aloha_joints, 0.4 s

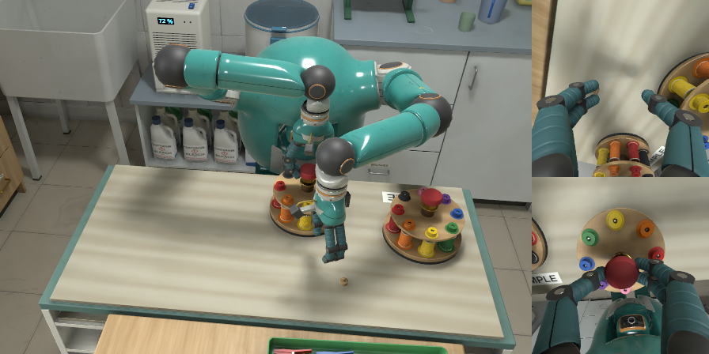R joints 153 52 -90 106 -55 86 2, 405 -22 139, 0 -1 -100, -17 -98 1, 37, tips 0 -27 145, 12 27 146, -12 27 146. L joints 136 34 -84 62 -71 95 -107, 583 -4 90, 0 0 -100, -96 -27 0, 60, tips 0 39 145, 12 -38 146, -12 -38 146. Torso joints 357. Base. Camera 1326 -158 920, -76 3 -65, 3 100 1
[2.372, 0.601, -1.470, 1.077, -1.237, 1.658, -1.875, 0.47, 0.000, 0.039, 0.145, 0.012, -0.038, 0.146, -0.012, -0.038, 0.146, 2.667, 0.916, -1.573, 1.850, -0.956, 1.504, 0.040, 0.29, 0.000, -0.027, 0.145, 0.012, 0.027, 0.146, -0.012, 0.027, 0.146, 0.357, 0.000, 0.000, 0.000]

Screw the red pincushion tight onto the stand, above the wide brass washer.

[2.375, 0.602, -1.469, 1.079, -1.236, 1.660, -1.875, 0.48, 0.000, 0.039, 0.145, 0.012, -0.038, 0.146, -0.012, -0.038, 0.147, 2.682, 0.918, -1.590, 1.851, -0.948, 1.493, 0.909, 0.17, 0.000, -0.004, 0.136, 0.012, 0.009, 0.141, -0.012, 0.008, 0.141, 0.356, 0.000, 0.000, 0.000]
